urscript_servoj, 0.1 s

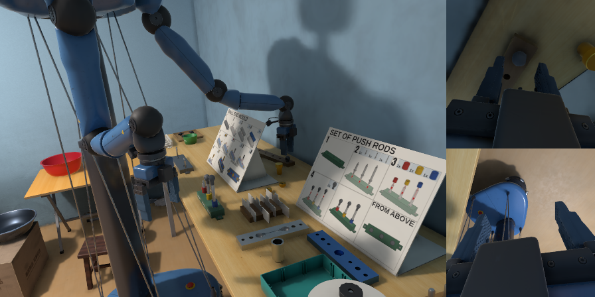R joints 25 -9 122 0 -113 -13, 341 -340 197, 0 0 -100, -22 -98 0, 94. L joints 29 28 51 0 -79 -51, 524 463 71, 0 0 -100, -38 -93 0, 46. Torso joints 829. Base. Camera 781 -961 573, -36 88 -31, 93 34 -10
servoj([0.4425, -0.1496, 2.1270, -0.0043, -1.9783, -0.2262]) # right
rq_move(0) # right
servoj([0.5089, 0.4906, 0.8935, 0.0009, -1.3856, -0.8969]) # left
rq_move(130) # left
set_torso([0.829])
set_base([0.000, 0.000, 0.0000])

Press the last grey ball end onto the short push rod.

servoj([0.5095, 0.4999, 0.8586, 0.0009, -1.3599, -0.8844]) # left
